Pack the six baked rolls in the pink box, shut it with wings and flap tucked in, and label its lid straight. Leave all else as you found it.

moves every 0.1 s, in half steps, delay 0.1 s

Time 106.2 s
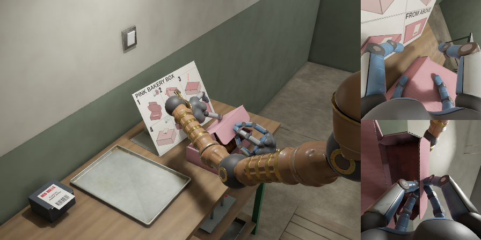C535 R557735571416459536554430547005t500492678i520502678m508516678r489502678e708729509 L526742607545561565515423562124t500572679i572500679m501428679r430502679e542699468

R492506496493498488500t500475501i517498501m492520501r473498502 L504500492m491500500
R495506497493498488500t500475501i518497502m492521502r476499502
R500502500494498489500t500484500i511499502m491518502 Lr496494500
R500502497494496489500t500494500m493512502r493500500
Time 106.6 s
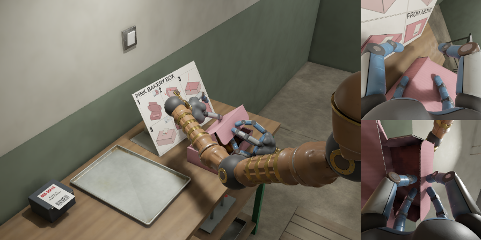C535 R556736570413467537549429551044t500468679i534500678m507532677r469500679e711728510 L525742606545561565514423562125t500572679i572500679m497427679r427501679e542700467

R500504497493494488500m493507501r495499500 Lm496501500
R500506497493494488500m492503501r496499500 Lm497501500
R503506495491494486500m491500500r496498500 Lr497495501
R505504493489492483500i499499499m490498500 L503502495498498501500m498501500
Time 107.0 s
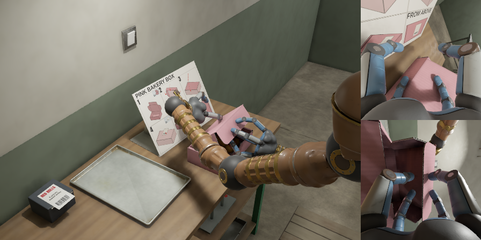C535 R556736569410474535541427555063t500462679i539501679m505545679r463501678e715726512 L525742606545561566513423562125t500572679i572500679m497427679r427500679e543700467

R503504495486492480500m489495500
R503504495485494479500m488492500 Lm499501500
R505504493482494476500m488490498r501500500
R504504492480492472500m489489498r502501501 L505502496501500502500m499501500r498496500
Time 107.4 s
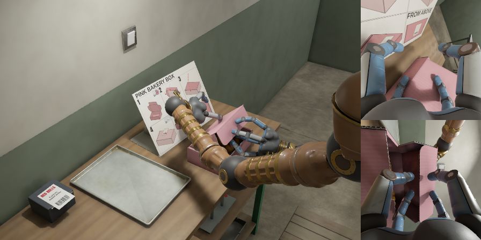C535 R557737567406489532529427562065t500462679i538500678m502547680r460499679e720724512 L525742606544561566513423563124t500572679i572500679m498428679r427499679e543700467

R504504489479494471500m490489497r502501500 L506502495503502503500
R503504487477496469500m492490498e500504490 L506502495503504503500m499501500r499499499
R504504486476498468500m495493499e496500508 L508502494502504506500
R508508488476500468500m496496500e494496521 L509500492505506509500
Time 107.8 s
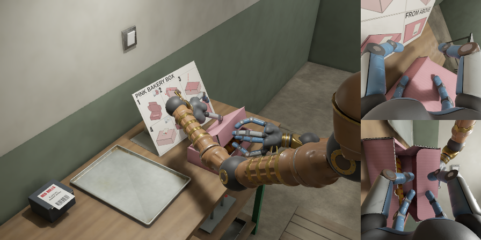C535 R558738565405513528513433573054t500462679i538500678m494536678r462500679e723724508 L526742606544561566516423561124t500572679i572500679m498429679r428499679e543701467

R510508490477500469500m497499500e491492533 L511500491508508509500m500500499r498498500
R508508491479500468500m501502501e487490547 L511502491508510509500m501500500
R505512491480502470500m503504501e480490551 L511500491507512512500r496497500
R504518492481504471500m504506502e475492549 L512500490507512512500m501499500
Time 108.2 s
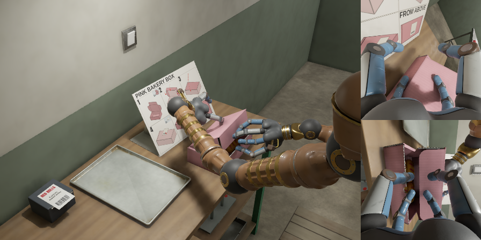C535 R561741563411539524498444583049t500462679i538500678m492531677r462500679e722723514 L528742605544561566524421557123t500572679i572500679m498429678r430501679e544702465

R502522493486504473500m501506502e474490550 L511502488507510512500r495496500
R499522496489504478500m502507502e474490550 L511502488507510512500r494496500
R497522500493504482500m503508503e473496530 L511502488507512512500m501500500r493496500
R497522500497504487500m504509503e475506508 L511504488507512512500r493495500
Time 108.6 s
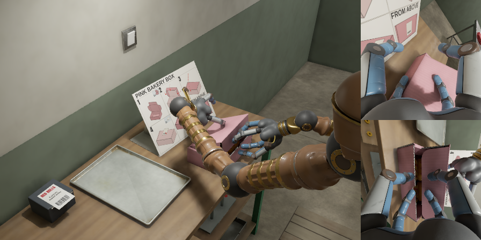C535 R562746562421557522492455589051t500462679i538500678m495533677r462500679e718721524 L530742604543561566535421551124t500572679i572500679m499428679r431501678e544704463

R497520497499504493500m505510503e482508497 L511504488510512512500r492495500
R499520496502504496500m505510503 L511504488509514514500r491494501
R503514497m505510503 L511506488507512512500
R505508496 L511508488506510511500r488492501
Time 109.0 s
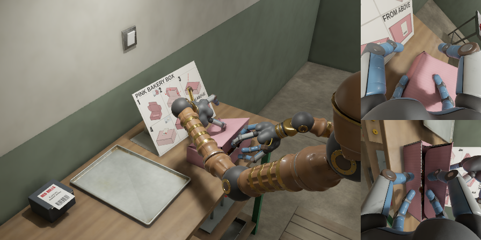C535 R562751562425562524492456589053t500462679i538500678m498535678r462500679e715722523 L531741603544561566546422542124t500572679i572500679m500428679r432503678e545706462

Rm503509503 L508510491504508507500
Rm503509503 Lr484490500
Rm503509503 L504508492r483489500
L504508492r482488500
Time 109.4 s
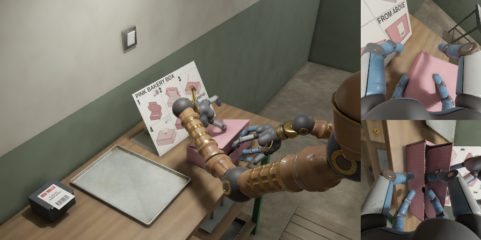C535 R563753561426563524492456590055t500462679i538500678m500537679r462500679e716722522 L533741602544561566550422538124t500572679i572500679m500428679r434504679e545706461

Rm503509503 Lr481487500
Rt500503500i498500501m502502502r502500500 L502508490501502504500t500497500i497500500m500503500r496491501
R502494499t500509499i493500500m501493500r508500500 L499510477505506509500t500492500i492500500m500508500r507495500
R507490496t500513500i488500500m501488500r512500500 L496512464509512514500t500488500i488500500m500512500r511496500
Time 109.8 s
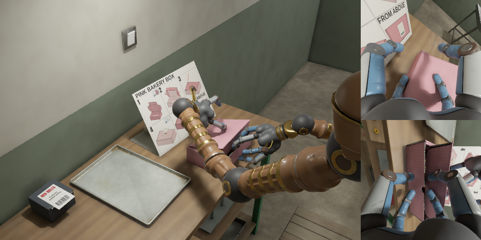C535 R563753561426563524492456590054t500463679i537500679m500537679r462500679e716722522 L532741602544561566551423538123t500571679i571500679m500429679r434504679e545707461

R522482489t500512500i488500500m501489500r512500500e523486515 L497510468510516515500t500488500i488500500m500512500r512496500
R541476487t500501500i498500499m500499500r502500499e546464537 L503512479510516515500t500488500i488500500m498512500r511496501
R556468498495498497500t500504498i493500497m500493497r508500497e555450551 L505512488510512515500t500487500i488500500m499512500r511495501
R561464520488496492500t500503500i497500500m500498500r503500500 L507508489506510513500t500487500i488500500m499512500r510494501
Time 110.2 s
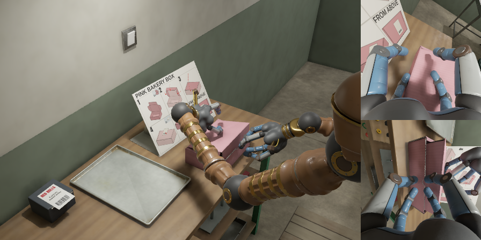C535 R569748559426563524492456590031t500475679i527500678m500525678r474500678e722718526 L532743596544561566562426526092t500554679i555500679m501442679r453506678e546710456

R555466548483492488500m500498501 L510488487500512518500t500487500i488500500m499513500r504494501
R544468570479490484500i498500501r501500501 L513466484495512525500t500494500i488500500m498513500r503495501
R538466580478488482500t500503498i496500498m500496498r504500498 L516454482492514528500t500495500i495500500m499511500r502498500
R535464580476488483500t500499500i498500500m500499500r501500500e494424590 L522454477490516526500i495500500m499506500
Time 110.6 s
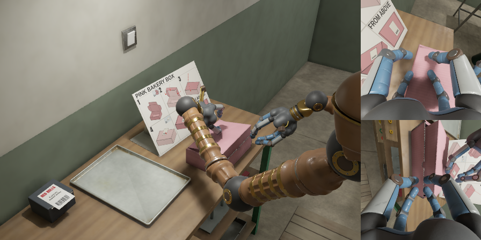C535 R581742571432573511483470594024t500479679i523500679m500522679r477500679e731704542 L534739594540568561575437522065t500541679i541500679m500456679r460500679e545711455

R525466581475488482500t500499501 L541470468492518525500t500497499i497500499m500503499r504500499
R511468579475488482500i501500501 L558490460493518524500t500499500i498500500m500502500r501500500
R496470573476490483500 L562506459494516521500
R488476564479490484500 L558516463493514516500m500501500r499500500
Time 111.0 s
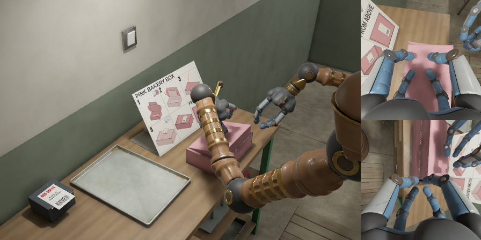C535 R586735589443581490472492596024t500478679i521500679m500521679r478500679e727687561 L544735586533579552588454515057t500538679i538500679m500461679r463500679e547712454

R488482549483492486500 L537524472493510511500
R491486533488496492500 L514532483494506505500
R494492515495498497500 L505536488496502501500e497502497
L507536489496500501500r495498502
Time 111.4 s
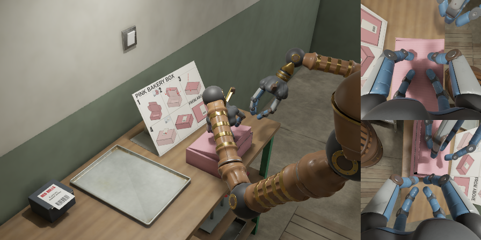C535 R583732599451584477467506594024t500478679i522500679m500521679r478500679e715677573 L550741582530583547591461511056t500538679i538500679m500462679r466501677e550715452

R502498496502500499500 L504532489497500503500r494498502
L505528491r494498502
L503520495498500501500r494499502
Lm497497501
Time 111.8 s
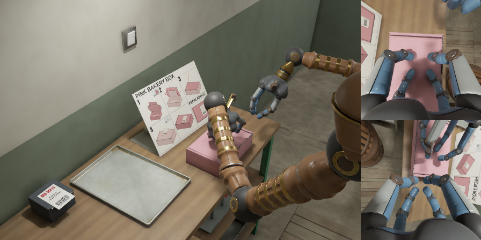C535 R584732599451584477466506594024t500478679i522500679m500521679r478500679e714677574 L551747580529585545592463512054t500538679i538500679m503465677r465501678e551716450

Lm496496502r493498503
Lm495495502
L502502499t500496500i497500500m496498502r497498503
L502482499t500491500i491500500m497505502r505498502
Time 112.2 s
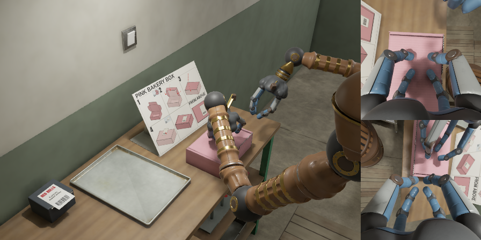C535 R584732599451584477466506594024t500478679i522500679m500521679r478500679e714677574 L551747580528585544592463512053t500538679i538500679m503465677r465501678e551716450

L498458494t500491500i491500500m498506501r507499501
L479442478502498506500t500496498i494500498m500506498r507500497
L458446459503496513500t500493497i489500496m500511496r511500496
L439468444504496517500t500497500i496500500m500504500r504500500
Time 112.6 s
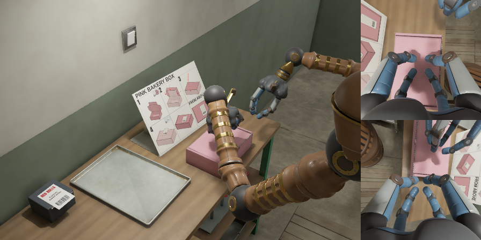C535 R584732599451584477466506594024t500478679i522500679m500521679r478500679e714677574 L548738577525586545593466513038t500529678i529500678m500471678r471500678e550716450

L422490434505494522500t500499500i499500500m500501500r501500500
L417500428505494525500t500497499i496500498m500503498r504500498e501524445
L416500427503494526500t500501501i501500501m500499501r499500501e504524445
L416500427503492526500t500498500i497500500m500502500r503500500e512524449
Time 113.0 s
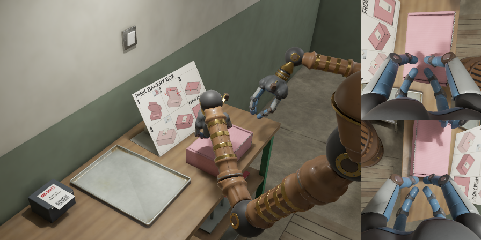C535 R584732599451584477466506594024t500478679i522500679m500521679r478500679e714677574 L530736563508586550597482516029t500524677i524500676m500476676r476500676e550721440

L418502425505492525500t500496498i494500498m500506498r506500498e518524449
L416502427505494525500t500501501i501500501m500499501r499500501
L415502428503494526500m500497502
L415502428504492527500t500503502
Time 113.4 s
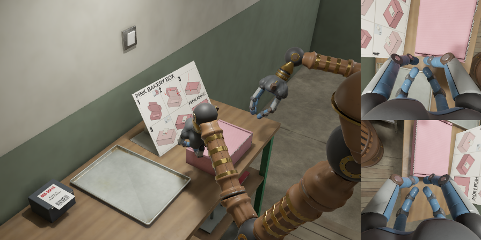C535 R584732599451584477466506594024t500478679i522500679m500521679r478500679e714677574 L512736547490584553598499520027t500524678i522500677m500477677r478500677e555727428

L415504428504492527500
L416506429503492526500
L416506429505492525500
L415506428505492525500
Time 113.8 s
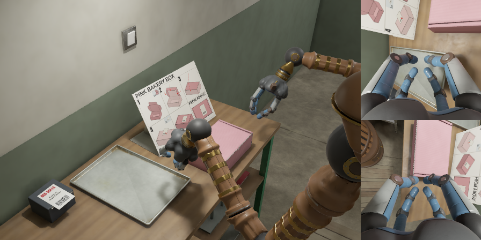C535 R584732599451584477466506594024t500478679i522500679m500521679r478500679e714677574 L492737532471579554595517526032t500526679i525500678m500475678r475500678e563731418

L415508428505492525500
L414510431505492525500
L413510432505494525500
L413512432505494525500
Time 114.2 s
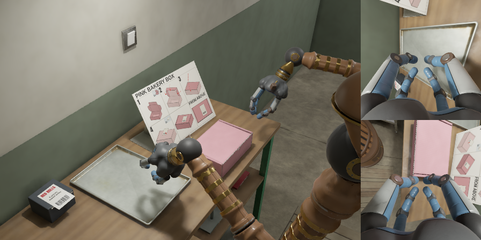C535 R584732599451584477466506594024t500478679i522500679m500521679r478500679e714677574 L473739517455570555589533531032t500526679i525500678m500475678r475500678e571734412

L414512433503492523500
L416514432505492522500
L413514432506494523500
L411516433506494523500
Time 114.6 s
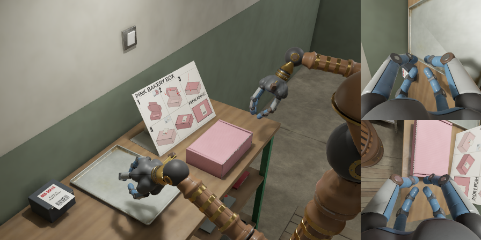C535 R584732599451584477466506594024t500478679i522500679m500521679r478500679e714677574 L453741502441559555581547536032t500526679i525500678m500475678r475500678e575735408

L413516435505492522500
L414516433505492522500
L413514435505494525500
L412516438503494523500
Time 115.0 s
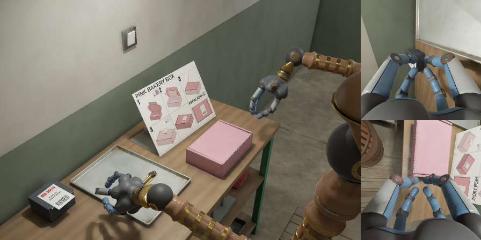C535 R584732599451584477466506594024t500478679i522500679m500521679r478500679e714677574 L433744488430547553570558542032t500526679i525500678m500475678r475500678e574735406

L413516442504494520500
L419516468506496516500e452490493
L428516492503496510500
L447512508
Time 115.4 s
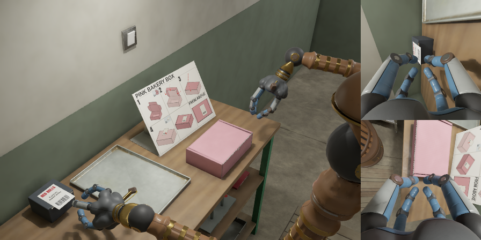C535 R584732599451584477466506594024t500478679i522500679m500521679r478500679e714677574 L414748479422535552560566545032t500526679i525500678m500475678r475500678e567734405

L470508517
L486504511
hold
hold
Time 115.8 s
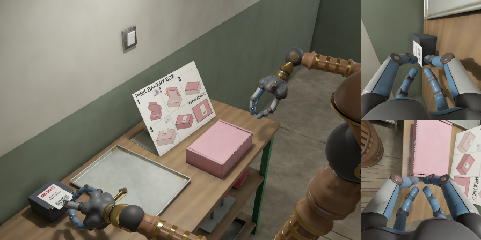C535 R583732599451584477466506594024t500478679i522500679m500521679r478500679e714677574 L407750481422534552559566546032t500526679i525500678m500475678r475500678e560731405

R500498497 L492510506505500506500
L483522514509500511500
L479522515508500509500
L477512513504500507500
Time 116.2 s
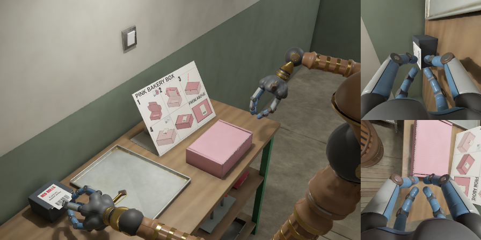C535 R584732599451584477466506594024t500478679i522500679m500521679r478500679e714677574 L405753483420528553556567548032t500526679i525500678m500475678r475500678e558731405

L479504512
L482498512501500502500
L483496511
L485500510
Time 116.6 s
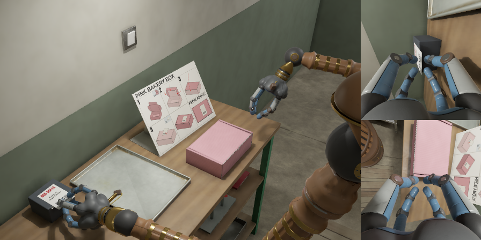C535 R583732599451584477466506594024t500478679i522500679m500521679r478500679e714677574 L400753487419526553554568549032t500526679i525500678m500475678r475500678e553729406

L491498505
hold
hold
L500498497t500497500i498500500m500502500r502500500
Lt500495500i496500500m500504500r504500500
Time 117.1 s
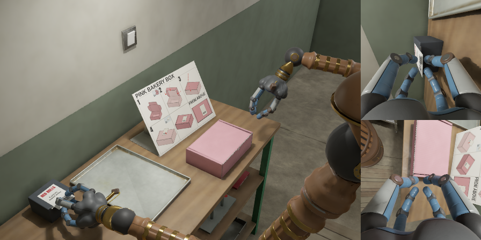C535 R583732599451584477466506594024t500478679i522500679m500521679r478500679e714677574 L398753488419526553554568549032t500526679i525500679m500475679r475500678e550728407

Lt500495500i496500500m500504500r504500500
Lt500495500i495500500m500505500r504500500
Lt500495500i495500500m500505500r505500500
Lt500495500i495500500m500505500
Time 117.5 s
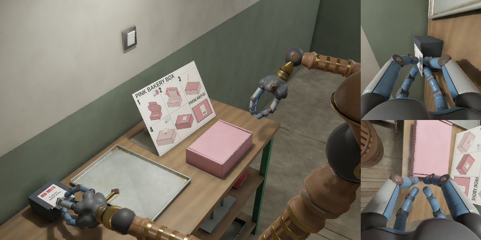C535 R583732599451584477466506594024t500478679i522500679m500521679r478500679e714677574 L398754488419526553554568549020t500519679i520500679m500479679r479500679e550728407

Lt500495500i495500500m500505500r505500500
Lt500495500i495500500m500505500r505500500
Lt500495500i495500500m500505500r505500500
Lt500495500i494500500m500505500r505500500
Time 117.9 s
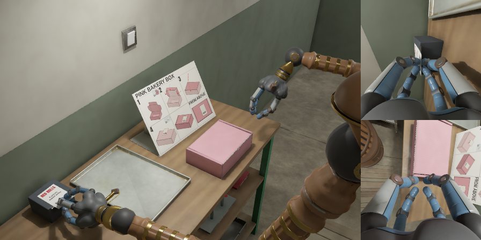C535 R583732599451584477466506594024t500478679i522500679m500521679r478500679e714677574 L398754488419526553554568549008t500513679i515500679m500485679r485500679e550728407

Lt500499500i499500500m500506500r505500500
Lt500500499i500500499m500501499r506500499
Lr507500499
Lt500494497i492500496m499507496r506500496
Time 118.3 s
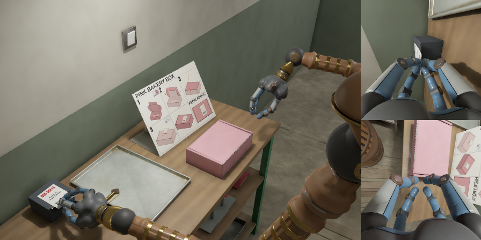C535 R583732599451584477466506594024t500478679i522500679m500521679r478500679e714677574 L398753488419526553554568549006t500512680i514500680m501487680r488500680e550728407

Lt500490496i486500494m499513494r511500493
Lt500488495i484500492m499517492r514500491
Lt500490495i486501493m499515492r513501492
Lt500490494i485501492m499516491r514501491
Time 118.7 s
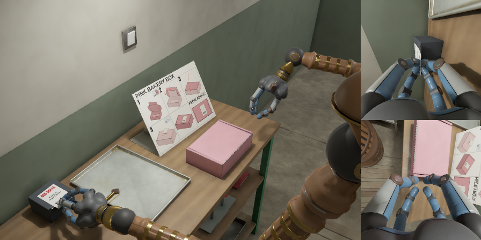C535 R583732599451584477466506594024t500478679i522500679m500521679r478500679e714677574 L398753488419526553554568549003t500510680i512499679m501488680r489499680e550728407

Lt500489493i484501490m499517490r515501490
Lt500490494i486501492m499515491r514501492
Lm500515491
L502498499t500489494i485500491m500516491r515501491
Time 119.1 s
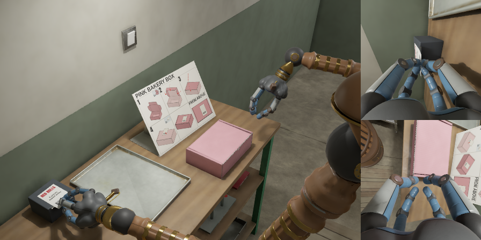C535 R583732599451584477466506594024t500478679i522500679m500521679r478500679e714677574 L398753488419525553554568549002t500510679i511500679m500489679r489499679e550728407

L502486499t500491495i487500493m500514492r513501493
L502472499t500492495i489500493m500513493r511501493
L498458501497500497500t500491495i487500493m500514492r513501492
L494448502496500493500i488500493r512501493
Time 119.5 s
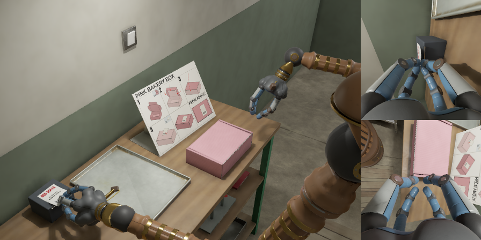C535 R583732599451584477466506594024t500478679i522500679m500521679r478500679e714677574 L398751488419526553554568549002t500510679i511500679m500489679r489499679e550728407

L493442504498500494500
L497440503497500497500t500492495m500512493
L519444510
L545452517499500498500
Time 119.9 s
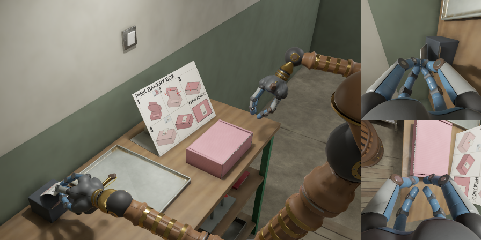C535 R583732599451584477466506594024t500478679i522500679m500521679r478500679e714677574 L398737489421530553557567547002t500510679i512500679m500489679r489500679e548727409

L573472528m501513493
L589488536t500490495i486499492m501515492r514500492
L596496538t500489494i485499491m501516491r515500491
L596496538500502500500i484499491m501517490r516500491
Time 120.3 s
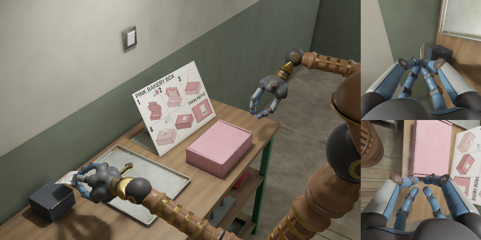C535 R584732599451584477466506594024t500478679i522500679m500521679r478500679e714677574 L414732496421531552558567547002t500510679i511500679m500489679r489500679e558731410

L596498538
L593498537
L594498539501502502500r516501490
L596498538500502500500
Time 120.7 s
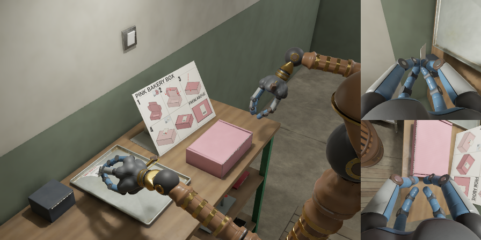C535 R584732599451584477466506594024t500478679i522500679m500521679r478500679e714677574 L436731505421532553558567546001t500510679i511500679m501489679r489499679e572734410

L595498536500502500500
L593498537
L591498539500502500500
L593498540
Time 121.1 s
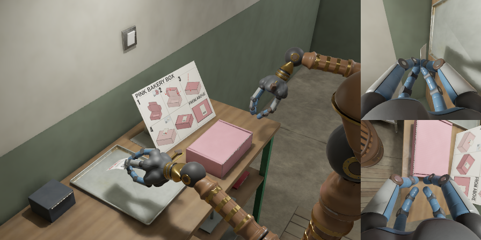C535 R584732599451584477466506594024t500478679i522500679m500521679r478500679e714677574 L457731514422532554559567545001t500510679i511500679m501489679r489499679e584736407

L590498540t500491495i486499492m501515491r514501492
L588500541t500490494i485499491m501516490r515501491
L588500541t500491495i486499492m501515491r514501492
L588500544499502498500t500492496i488499493m501512493r511501493
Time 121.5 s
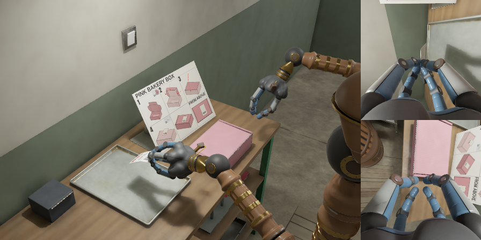C535 R584732599451584477466506594024t500478679i522500679m500521679r478500679e714677574 L477731524422532554559567545001t500510679i511500679m501489679r489499679e591736405

L587500545
L584500545
L583502548
L582502549
